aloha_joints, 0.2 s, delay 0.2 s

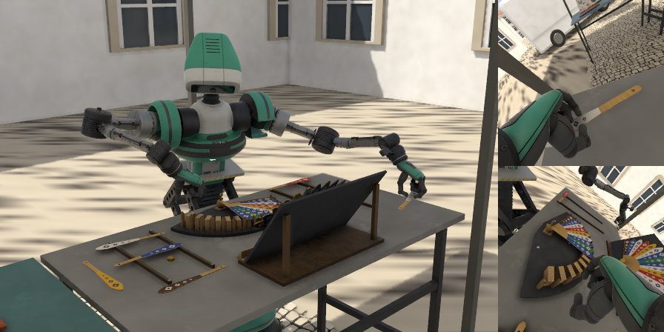R joints -45 113 50 99 138 -67 -74, 470 -260 118, -1 1 -100, 0 100 1, 17, tips 17 24 107, 17 70 108, 6 43 74, -10 40 66, -21 39 60. L joints 63 49 -28 60 44 -66 27, 668 509 62, 8 -11 -99, -87 -50 -1, 9, tips 18 -30 106, 18 -63 108, 6 -44 68, -10 -41 61, -22 -40 55. Torso joints 204. Base. Camera 2121 -894 757, -85 44 -28, 46 89 -1
[1.094, 0.859, -0.497, 1.052, 0.765, -1.145, 0.479, 0.09, 0.018, -0.030, 0.106, 0.018, -0.063, 0.108, 0.006, -0.044, 0.068, -0.010, -0.041, 0.061, -0.022, -0.040, 0.055, -0.793, 1.970, 0.871, 1.719, 2.411, -1.175, -1.300, 0.18, 0.017, 0.024, 0.107, 0.017, 0.070, 0.108, 0.006, 0.043, 0.074, -0.010, 0.040, 0.066, -0.021, 0.039, 0.060, 0.204, 0.000, 0.000, 0.000]

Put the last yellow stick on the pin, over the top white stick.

[0.911, 1.048, -0.372, 1.383, 1.206, -1.245, -0.006, 0.06, 0.018, -0.030, 0.105, 0.018, -0.059, 0.107, 0.006, -0.044, 0.069, -0.010, -0.041, 0.061, -0.021, -0.040, 0.055, -0.796, 1.972, 0.870, 1.717, 2.412, -1.174, -1.303, 0.18, 0.017, 0.025, 0.107, 0.017, 0.070, 0.108, 0.006, 0.043, 0.074, -0.010, 0.040, 0.066, -0.021, 0.039, 0.060, 0.204, 0.000, 0.000, 0.000]
